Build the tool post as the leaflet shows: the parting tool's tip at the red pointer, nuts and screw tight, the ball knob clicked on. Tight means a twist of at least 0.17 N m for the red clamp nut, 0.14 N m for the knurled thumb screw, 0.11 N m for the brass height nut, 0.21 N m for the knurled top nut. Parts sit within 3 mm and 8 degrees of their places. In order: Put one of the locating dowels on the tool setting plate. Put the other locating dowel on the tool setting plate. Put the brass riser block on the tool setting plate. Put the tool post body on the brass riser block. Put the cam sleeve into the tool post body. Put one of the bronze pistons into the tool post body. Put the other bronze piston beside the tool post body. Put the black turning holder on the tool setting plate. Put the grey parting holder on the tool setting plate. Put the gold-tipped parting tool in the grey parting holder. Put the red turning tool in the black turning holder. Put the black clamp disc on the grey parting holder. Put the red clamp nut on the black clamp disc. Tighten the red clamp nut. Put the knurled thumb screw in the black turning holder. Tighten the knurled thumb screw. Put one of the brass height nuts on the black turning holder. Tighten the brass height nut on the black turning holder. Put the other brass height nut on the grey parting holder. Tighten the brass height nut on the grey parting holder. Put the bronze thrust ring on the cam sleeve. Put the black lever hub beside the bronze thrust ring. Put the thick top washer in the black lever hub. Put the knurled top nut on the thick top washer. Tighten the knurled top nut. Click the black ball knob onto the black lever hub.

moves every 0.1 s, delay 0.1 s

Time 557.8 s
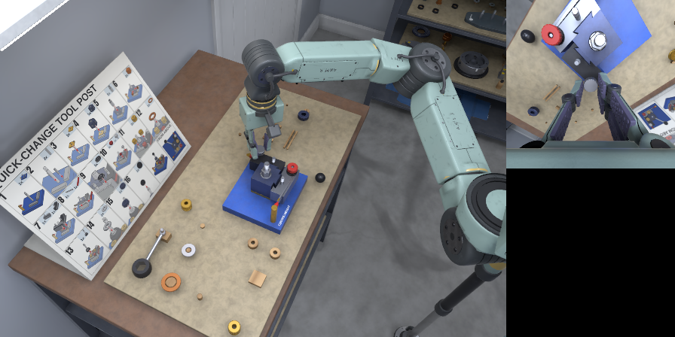C553 R506695417500600500406500466024e592654435

hold
R500500500
R500500500500500501490
hold
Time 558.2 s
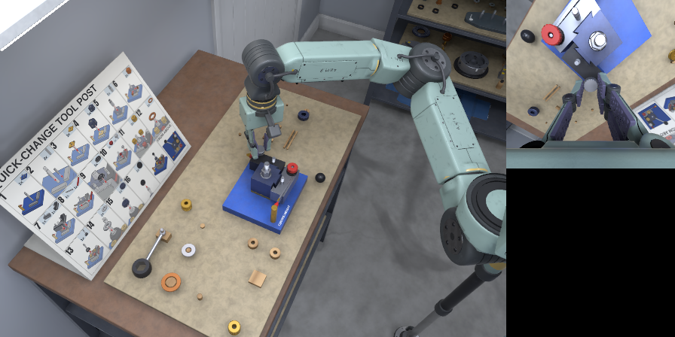C553 R506695417500600500406500466023e592654435

hold
R500501500
R500501500500512500500
R500501500500535500500
R500501500500551500500
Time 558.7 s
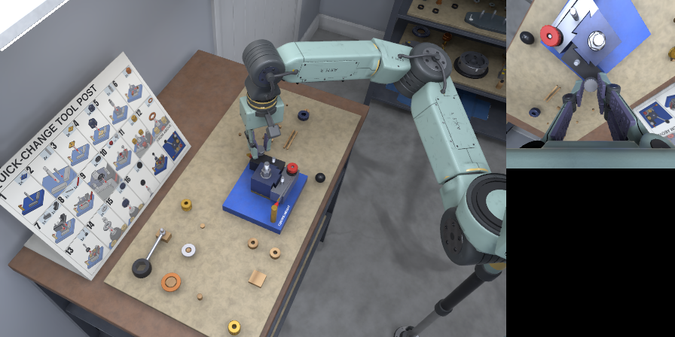C553 R506695417500600500404500473023e592653435

R500501500500555500500
R500501500500556500500
R500501500500556500500
R500501500500555500500
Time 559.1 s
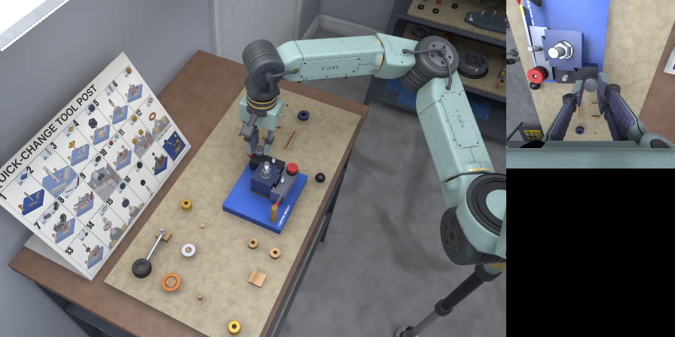C553 R506695417500600500414500551023e593647433

R500501500500557500500e501497499
R500501500500557500500
R500501500500556500500e499503501
R500501500500556500500
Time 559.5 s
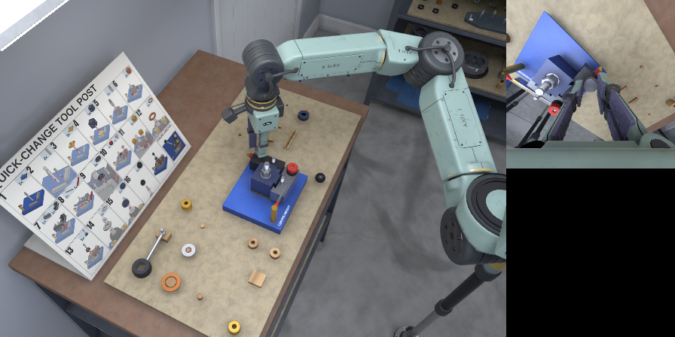C553 R505695417500600500481500598023e594644432

R500501500500555500500e499502501
R500501499500556500500e499503501
R499501499500555500500e499501500
R499501500500556500500e499502501
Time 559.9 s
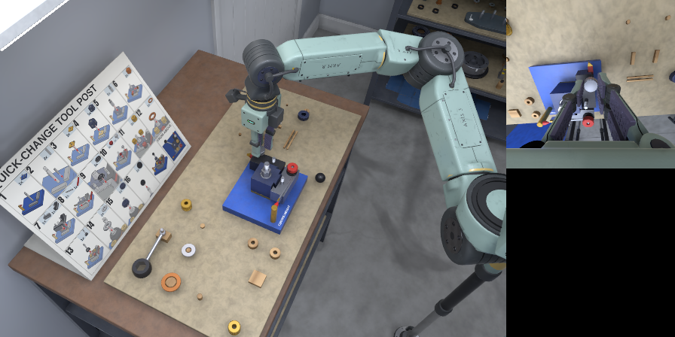C553 R506695417500600500561500579023e594644432

R499501500500556500500
R499501500500556500500e500502501
R499501500500556500500
R499502500500557500500e500504501
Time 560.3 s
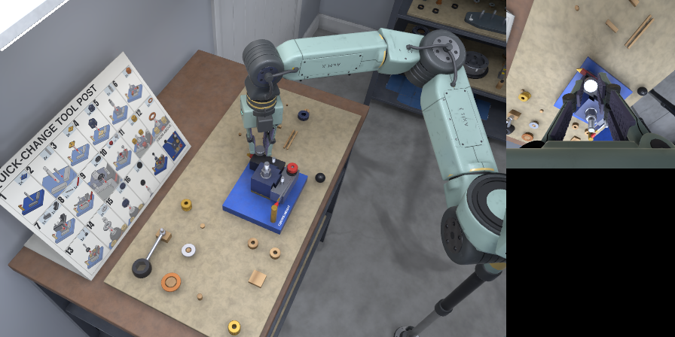C553 R505695417500600500600500508023e594644432

R500502500500556500500e500503501
R500501500499550500500
R500501500500538500500
R499501500500524500510
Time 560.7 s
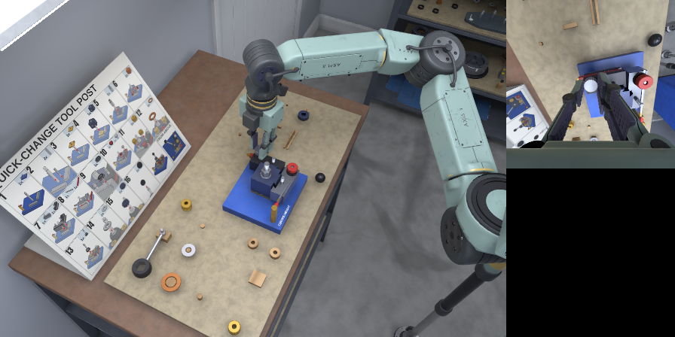C553 R505695417500600500574500432023e594643432

R499501500500511500508
hold
hold
hold
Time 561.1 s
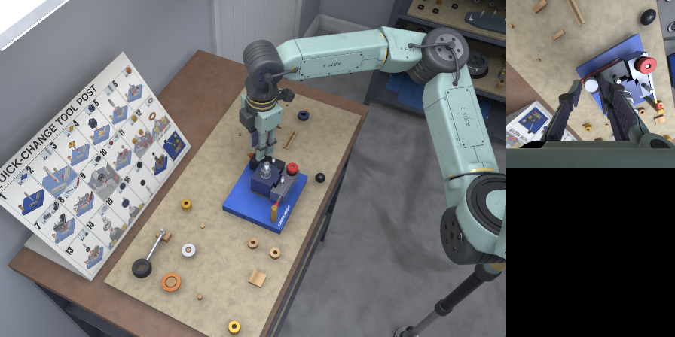C553 R505696417500600500556500417031e595641431

R500500500
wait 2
R500500500500476500500
R500500500500453500500e497518507
R500500500500445500500
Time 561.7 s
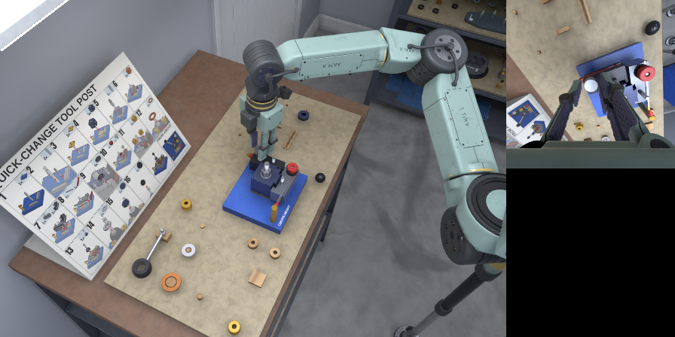C553 R505696417500600500575500434031e594642431

R500500500500444500500
R500500499500444500500
R500501499500445500500
R500501500500444500500
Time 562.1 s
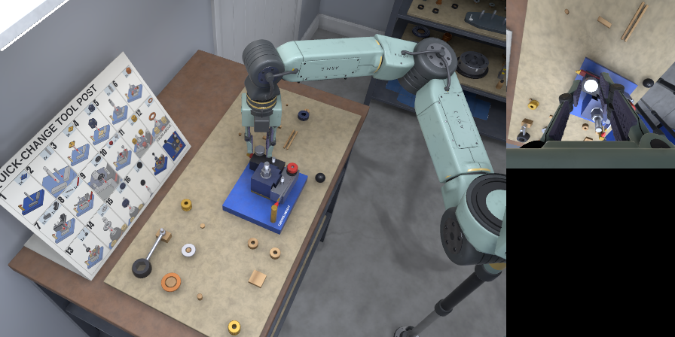C553 R505696417500600500599500512031e593650434

R500500500500445500500
R500500499500444500500e498500500
R500500500501444500500
R501500500501444500500e500500500
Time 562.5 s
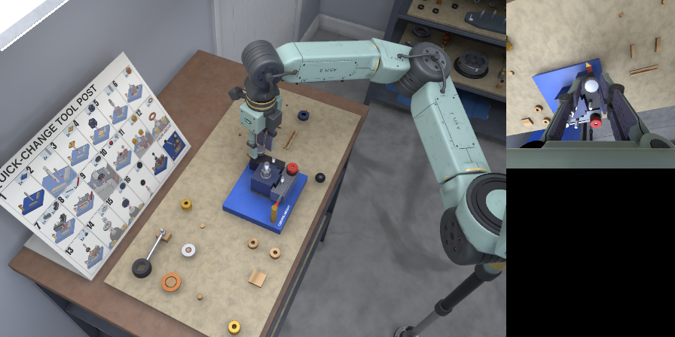C553 R505696417500600500558500582031e592653435

R500500500500443500500e501497499
R500500500500444500500
R500499500500445500500e500500500
R500500500500445500500e500496499
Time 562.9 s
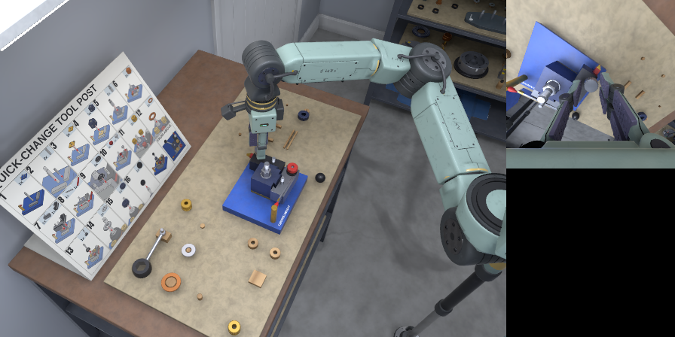C553 R505696417500600500476500597031e592654435

R501500501500445500500
R501500500500444500500e500500500
R500500500500445500500e500497499
R500500500500445500500
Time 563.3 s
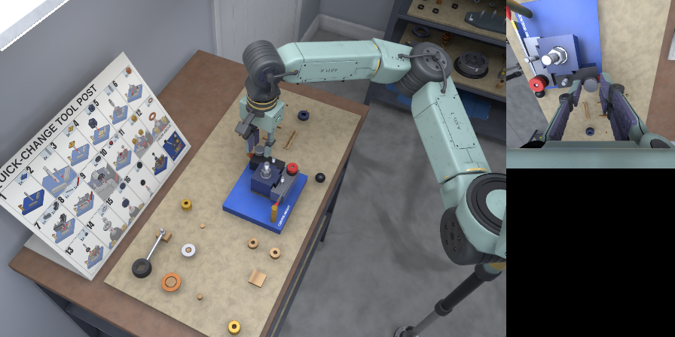C553 R506696417500600500412500547031e592653435

R500500500500444500500e500499500
R500500500500444500500e500496499
R500500501500444500500
R500500501500445500500e501500500
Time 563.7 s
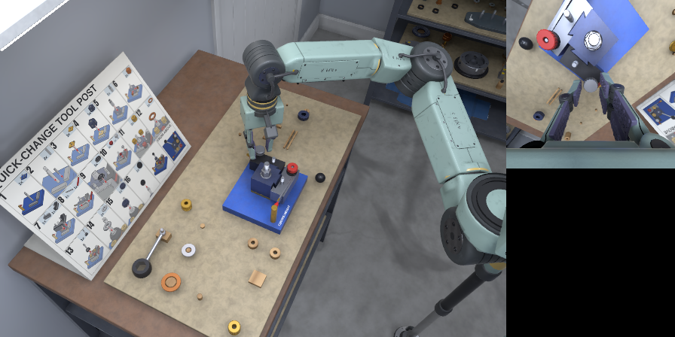C553 R506695417500600500406500466031e592653435

R499500500500444500500e500497499
R500499500501443500500
R500500500500446500500
R500501500500456500500
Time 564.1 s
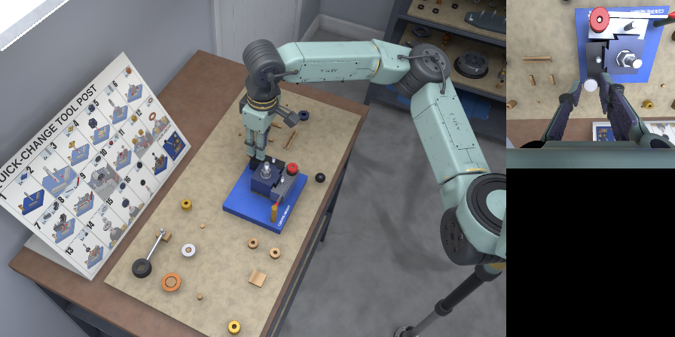C553 R506695417500600500463500407031e592654435

R500500500500468500484
R500500500500483500500
hold
hold
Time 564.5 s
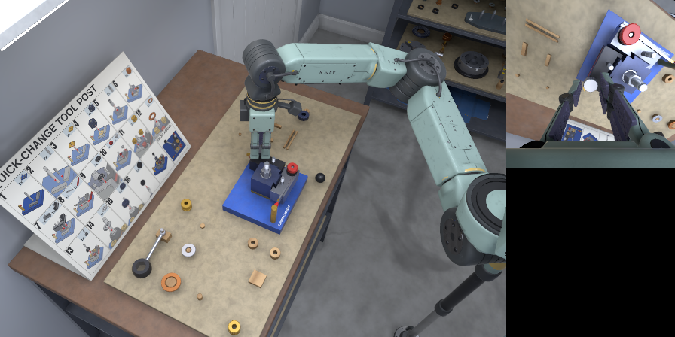C553 R505695417500600500502500400031e591658436

hold
hold
hold
hold
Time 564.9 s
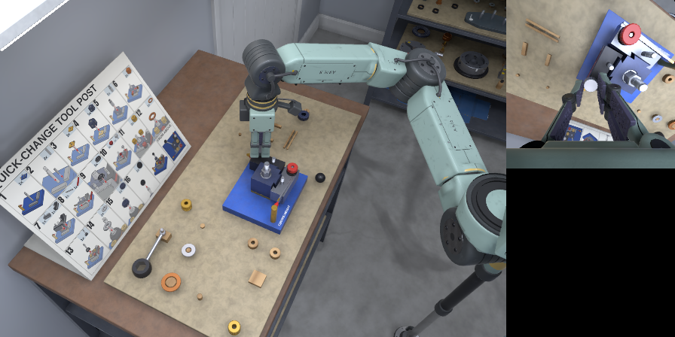C553 R505695417500600500501500400023e591658436

hold
hold
R500500500500503500500
R500500500500523500500
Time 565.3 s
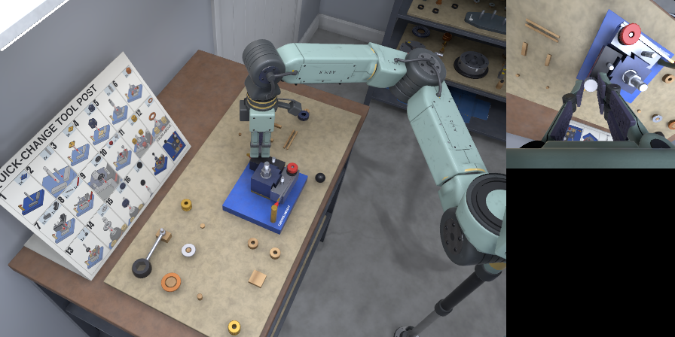C553 R505695417500600500501500400023e591658436

R500500500500544500500
R500500500500554500500
R500500500500555500500
R500500500500555500500
